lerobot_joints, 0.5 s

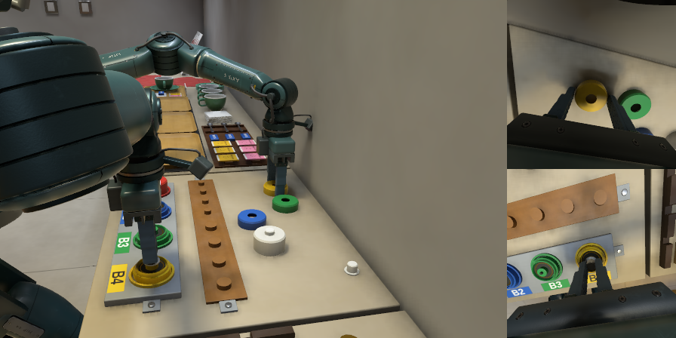R joints 120 46 -110 139 -76 76 -92, 289 -146 55, 3 0 -100, 0 -100 0, 15. L joints 105 22 -116 71 -69 76 -137, 560 137 17, -1 -1 -100, 0 -100 1, 60. Torso joints 263. Base. Camera 323 -681 391, 21 91 -37, 98 -21 2
{"right_j1.pos": 120.1, "right_j2.pos": 45.5, "right_j3.pos": -109.8, "right_j4.pos": 138.9, "right_j5.pos": -75.9, "right_j6.pos": 76.4, "right_j7.pos": -91.8, "right_grip.pos": 14, "left_j1.pos": 105.5, "left_j2.pos": 21.9, "left_j3.pos": -115.9, "left_j4.pos": 71.2, "left_j5.pos": -68.8, "left_j6.pos": 76.4, "left_j7.pos": -136.8, "left_grip.pos": 55, "t1.pos": 263.1, "forward.pos": 0.0, "left.pos": 0.0, "turn_left.pos": 0.0}

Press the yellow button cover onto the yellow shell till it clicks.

{"right_j1.pos": 120.1, "right_j2.pos": 45.6, "right_j3.pos": -109.6, "right_j4.pos": 138.9, "right_j5.pos": -75.7, "right_j6.pos": 76.6, "right_j7.pos": -92.3, "right_grip.pos": 28, "left_j1.pos": 105.6, "left_j2.pos": 21.7, "left_j3.pos": -115.8, "left_j4.pos": 70.9, "left_j5.pos": -68.7, "left_j6.pos": 76.7, "left_j7.pos": -136.8, "left_grip.pos": 40, "t1.pos": 263.2, "forward.pos": 0.0, "left.pos": 0.0, "turn_left.pos": 0.0}
